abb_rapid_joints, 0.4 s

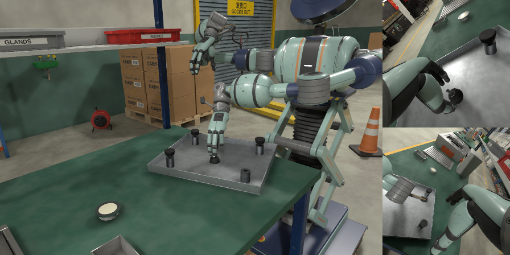R joints 94 76 -52 132 87 -98 53, 404 -312 318, 0 -1 -100, 100 0 0, 96, tips 15 -12 123, 24 105 124, 6 106 125, -10 40 66. L joints 84 -12 -95 71 51 -99 112, 544 -138 56, -1 1 -100, -87 -50 0, 46, tips 15 -17 124, 24 -79 125, 7 -79 125, -10 -40 66. Torso joints 258. Camera 1222 445 459, -65 -68 -33, -71 70 -4
T_ROB_R: MoveAbsJ [93.5,76.4,-52.3,132.5,87.2,-98.5,53.1], vmax, fine, tool0;
T_ROB_R: g_MoveTo 96.0;
T_ROB_R: Set_thumb [15.0,-12.3,123.0];
T_ROB_R: Set_index [23.7,105.4,124.3];
T_ROB_R: Set_middle [6.1,106.3,125.3];
T_ROB_R: Set_ring [-10.1,40.2,66.3];
T_ROB_L: MoveAbsJ [84.1,-11.7,-95.4,71.4,51.4,-99.4,112.3], vmax, fine, tool0;
T_ROB_L: g_MoveTo 46.3;
T_ROB_L: Set_thumb [15.2,-17.3,124.1];
T_ROB_L: Set_index [23.8,-78.7,125.3];
T_ROB_L: Set_middle [6.6,-78.6,125.3];
T_ROB_L: Set_ring [-10.0,-40.4,65.5];
Set_torso [258.0];

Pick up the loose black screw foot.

T_ROB_R: Set_thumb [14.9,-12.0,123.1];
T_ROB_R: Set_index [23.1,105.6,124.3];
T_ROB_R: Set_middle [5.9,106.3,125.3];
T_ROB_R: Set_ring [-10.0,40.2,66.2];
T_ROB_L: MoveAbsJ [79.4,-12.0,-95.2,69.8,46.6,-98.4,111.9], vmax, fine, tool0;
T_ROB_L: g_MoveTo 49.2;
T_ROB_L: Set_thumb [15.3,-14.8,124.1];
T_ROB_L: Set_index [22.8,-78.8,125.3];
T_ROB_L: Set_middle [6.6,-79.6,125.2];
T_ROB_L: Set_ring [-10.0,-40.4,66.5];
